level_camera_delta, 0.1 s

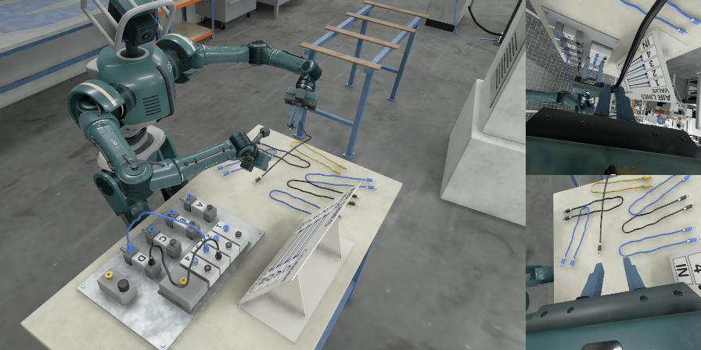R 42 843 1007, 30 79 54, 87 0 -49, 35. L 150 744 1118, -29 58 -76, 94 1 -35, 11. Base. Camera 1038, 4 66 75, 100 -6 0

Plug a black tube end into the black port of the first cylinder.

R510522515503484498500 L492473495500495500489
